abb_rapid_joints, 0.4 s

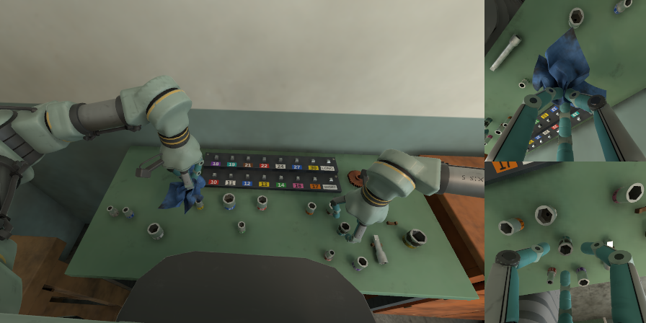R joints 78 59 -104 125 -136 88 -3, 372 -276 66, 0 0 -100, -68 -74 0, 57, tips 0 -36 147, 31 18 147, -32 18 147. L joints 77 40 -78 121 -139 121 117, 419 162 174, 0 0 -100, 19 98 0, 4, tips 0 7 148, 9 -6 148, -10 -6 148. Torso joints 475. Base. Camera 102 4 645, 63 4 -77, 6 -100 0
T_ROB_R: MoveAbsJ [78.5,58.8,-104.3,125.0,-135.6,88.1,-3.3], vmax, fine, tool0;
T_ROB_R: g_MoveTo 56.7;
T_ROB_R: Set_thumb [0.0,-36.2,146.9];
T_ROB_R: Set_index [31.5,18.2,146.6];
T_ROB_R: Set_middle [-31.6,18.2,146.5];
T_ROB_L: MoveAbsJ [76.9,39.8,-78.4,120.6,-138.9,121.0,117.2], vmax, fine, tool0;
T_ROB_L: g_MoveTo 3.7;
T_ROB_L: Set_thumb [0.0,7.2,147.6];
T_ROB_L: Set_index [9.3,-6.2,148.4];
T_ROB_L: Set_middle [-9.5,-5.8,148.3];
Set_torso [474.7];
Set_base [0.0,0.0,0.0];

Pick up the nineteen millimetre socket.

T_ROB_R: MoveAbsJ [74.9,57.5,-104.8,121.7,-137.2,84.9,-3.4], vmax, fine, tool0;
T_ROB_R: g_MoveTo 28.8;
T_ROB_R: Set_thumb [0.0,-24.8,146.9];
T_ROB_R: Set_index [21.4,12.1,146.8];
T_ROB_R: Set_middle [-21.6,12.1,146.6];
T_ROB_L: g_MoveTo 0.0;
T_ROB_L: Set_thumb [0.0,-5.2,141.4];
T_ROB_L: Set_index [-7.0,4.8,138.2];
T_ROB_L: Set_middle [6.5,4.0,138.1];
Set_base [0.0,-0.1,0.0];
